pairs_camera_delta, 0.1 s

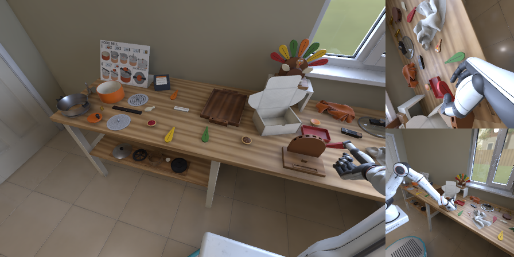R 692 94 811, -1 -61 79, 44 71 55, 24, tips 24 34 154, 24 98 156, 9 62 104, -14 58 91, -31 56 82. Base. Camera 1600, 0 -69 -72

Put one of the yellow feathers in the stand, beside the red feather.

position x=-20 y=+6 z=-11 rotation rx=-2.4 ry=-2.7 rz=-1.7 grip=-1 thumb thumb_x=+0 thumb_y=+0 thumb_z=+0 index index_x=+0 index_y=+0 index_z=+0 middle middle_x=+0 middle_y=+0 middle_z=+0 ring ring_x=+0 ring_y=+0 ring_z=+2 little little_x=+1 little_y=+0 little_z=+2 | base forward=+0 left=+0 turn_left=+0.0
